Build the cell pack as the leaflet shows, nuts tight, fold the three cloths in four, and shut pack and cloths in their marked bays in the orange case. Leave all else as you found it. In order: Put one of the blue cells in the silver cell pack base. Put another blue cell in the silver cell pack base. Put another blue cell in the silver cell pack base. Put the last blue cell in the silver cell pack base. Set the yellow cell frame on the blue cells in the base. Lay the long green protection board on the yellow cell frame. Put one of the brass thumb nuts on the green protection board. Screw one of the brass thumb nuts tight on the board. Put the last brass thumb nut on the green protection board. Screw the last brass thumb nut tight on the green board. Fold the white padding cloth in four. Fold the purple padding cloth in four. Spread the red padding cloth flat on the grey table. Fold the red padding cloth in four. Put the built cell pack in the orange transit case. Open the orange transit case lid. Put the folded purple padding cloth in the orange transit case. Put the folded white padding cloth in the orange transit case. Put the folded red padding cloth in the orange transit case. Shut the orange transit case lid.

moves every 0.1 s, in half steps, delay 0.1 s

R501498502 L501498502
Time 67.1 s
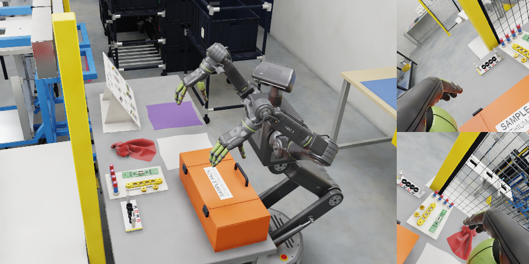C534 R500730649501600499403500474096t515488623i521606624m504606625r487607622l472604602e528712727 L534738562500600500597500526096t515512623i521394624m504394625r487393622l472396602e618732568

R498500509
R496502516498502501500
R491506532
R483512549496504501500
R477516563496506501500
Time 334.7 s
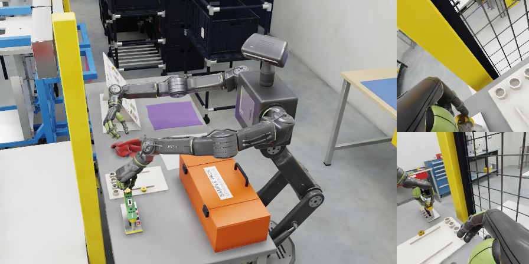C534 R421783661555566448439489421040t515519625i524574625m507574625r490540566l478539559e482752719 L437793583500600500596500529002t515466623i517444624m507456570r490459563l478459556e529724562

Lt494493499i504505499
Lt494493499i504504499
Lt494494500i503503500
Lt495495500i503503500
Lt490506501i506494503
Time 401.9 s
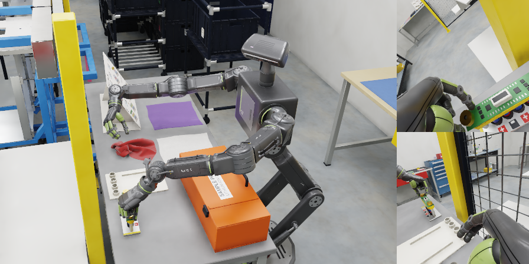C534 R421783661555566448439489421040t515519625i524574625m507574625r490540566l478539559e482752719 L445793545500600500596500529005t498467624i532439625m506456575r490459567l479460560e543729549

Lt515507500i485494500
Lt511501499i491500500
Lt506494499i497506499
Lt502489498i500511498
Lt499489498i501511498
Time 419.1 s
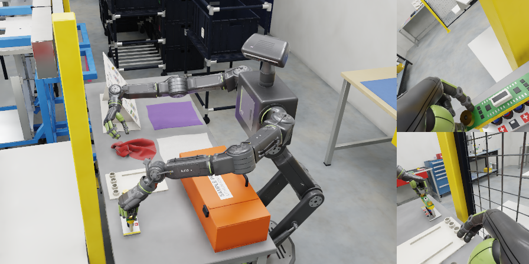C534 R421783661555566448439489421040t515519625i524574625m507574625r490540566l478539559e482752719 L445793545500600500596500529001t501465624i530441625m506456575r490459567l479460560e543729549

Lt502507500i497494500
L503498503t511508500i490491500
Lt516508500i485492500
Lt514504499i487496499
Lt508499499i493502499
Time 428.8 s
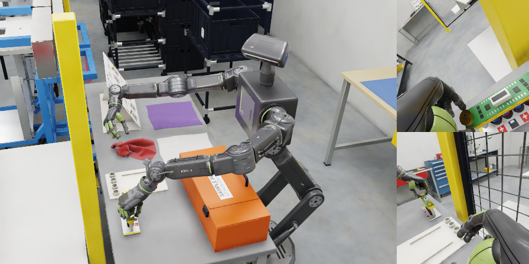C534 R421783661555566448439489421040t515519625i524574625m507574625r490540566l478539559e482752719 L445794546500600500596500529017t515476624i515431625m507456570r490458563l478460556e543729549

Lt501492499i501508499
Lt501488498i501512498m500500501l501500501
Lt498490498i501510498
Lt498491498i502509498
Lt497491498i503509498
Lt497490498i504509498m500500501
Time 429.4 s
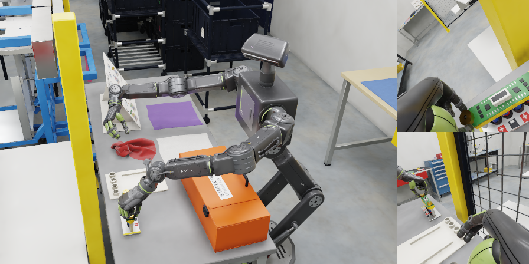C534 R421783661555566448439489422040t515519625i524574625m507574625r490540566l478539559e482752719 L445794546500600500596500529010t514471624i516436625m507456572r490458564l479460558e543729549

L502498501t496489498i504510498r500501501
Lt496489499i505511498
Lt496488499
Lt497487498i502512497
Li501512497l500500501
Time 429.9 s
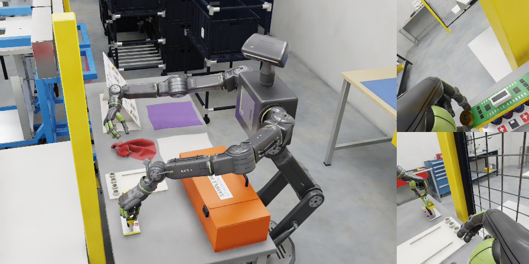C534 R421783661555566448439489422040t515519625i524574625m507574625r490540566l478539559e482752719 L445793546500600500596500529006t506468625i524438626m507456573r490459565l479460558e543729549

Lt496497500i503503500
Lt496501500i504500500
Lt495502500i504498500
Lt499504500i501496500
Lt505507500i495493500
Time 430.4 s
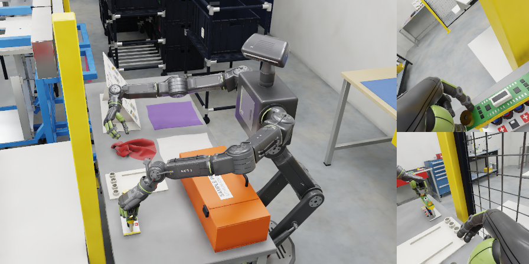C534 R421783661555566448439489421040t515519625i524574625m507574625r490540566l478539559e482752719 L445793545500600500596500529002t499466624i530440626m507456573r490459565l479460559e543729549

Lt512508500i489492500
Lt515507500i487494500
Lt511502499i490499499
Lt506496499i495505499
Lt502490498i499510498
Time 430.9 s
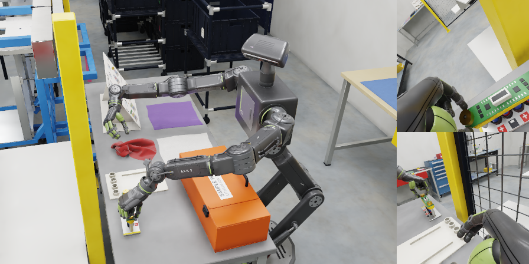C534 R421783661555566448439489421040t515519625i524574625m507574625r490540566l478539559e482752719 L445794545500600500596500529015t513474624i517432625m507456573r490459565l479460559e543729549

Lt501489499i501511499
Lt499491499
Lt498491498i503509498
Lt497491498i504509497
Lt496490498i505510497
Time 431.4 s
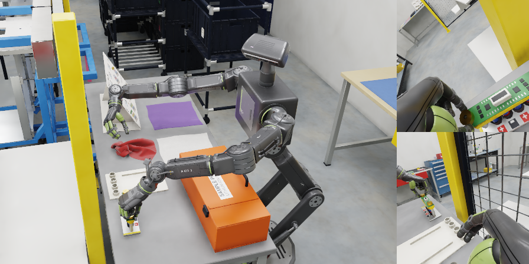C534 R421783661555566448439489421040t515519625i524574625m507574625r490540566l478539559e482752719 L445794546500600500596500529009t514471624i516436626m507456573r490459565l479460559e543729549

Lt496489498i505510497
Lt496488498i504511497
Lt497488498
Lt499488499i501512498
Lt500489499
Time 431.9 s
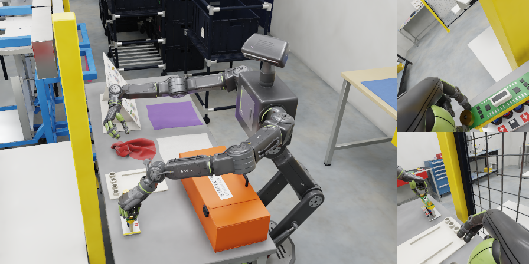C534 R421783661555566448439489421040t515519625i524574625m507574625r490540566l478539559e482752719 L445794546500600500596500529005t505467624i525438625m507456573r490459565l479460559e543729549

Lt496499500i504502500
Lt494502499i504499499
L502500501t496503499i503497499
Lt502506500i498494500
Lt509508500i491492500
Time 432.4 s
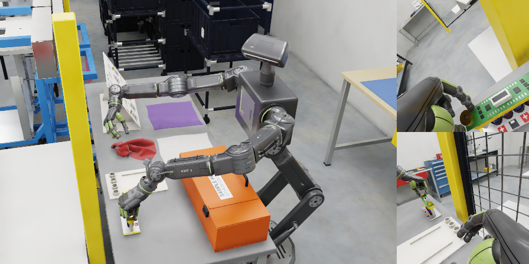C534 R421783661555566448439489422040t515519625i524574625m507574625r490540566l478539559e482752719 L445794545500600500596500529003t498467624i530440625m507456573r490459565l479460559e543729549

Lt514507500i487493500
Lt512504500i488497500
Lt508498500i493502500
Lt504492499i498508499
Lt502489498i501511498
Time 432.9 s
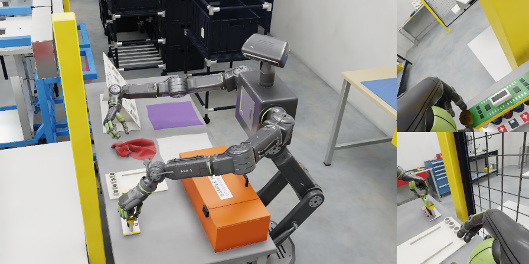C534 R421783661555566448439489421040t515519625i524574625m507574625r490540566l478539559e482752719 L445794545500600500596500529015t513474624i516432625m507456573r490459565l479460559e543729549

Lt499490498i501510498
Li502509498
Lt498491498i503509498
Lt497490498i504509498
Lt496489498i505510498
